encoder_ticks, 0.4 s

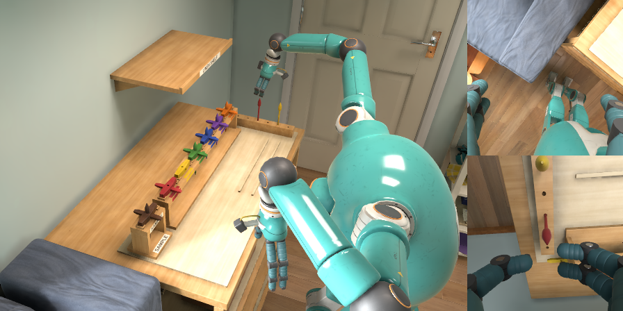R joints 64 119 -68 78 -59 67 80, 368 -689 181, 21 -4 -98, 24 97 1, 25, tips 0 -22 130, 12 20 131, -12 20 131. L joints 116 104 -66 131 -56 101 -13, 301 300 292, 0 0 -100, 34 -94 0, 126, tips 0 75 145, 12 -74 147, -12 -74 147. Torso joints 450. Base. Camera 334 991 1063, 6 -81 -59, -99 -11 4
2775,3398,1271,2932,1372,2809,2962,25,0,-22,130,12,20,131,-12,20,131,3362,3231,1297,3541,1413,3192,1904,126,0,75,145,12,-74,147,-12,-74,147,450,0,0,2048

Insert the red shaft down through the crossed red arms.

2751,3386,1242,2948,1383,2751,2960,23,0,-19,130,12,18,131,-12,18,131,3362,3231,1297,3541,1413,3192,1904,126,0,75,145,12,-74,147,-12,-74,147,450,0,0,2048
